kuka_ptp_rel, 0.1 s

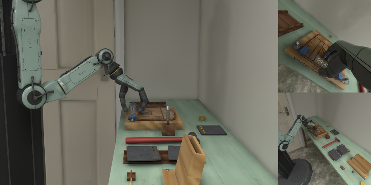R joints -75 -7 127 -16 -87 23, 226 398 880, 0 0 -100, 67 75 0, 42, tips 20 25 149, 27 87 150, 5 87 150, -16 87 145. Torso joints 664. Base. Camera 1331 -672 1210, -70 70 -16, 71 70 0

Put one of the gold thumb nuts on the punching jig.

PTP_REL {A1 0.01, A2 0.52, A3 0.96, A4 0.02, A5 -1.42, A6 -0.40}
GRIP(42.1)
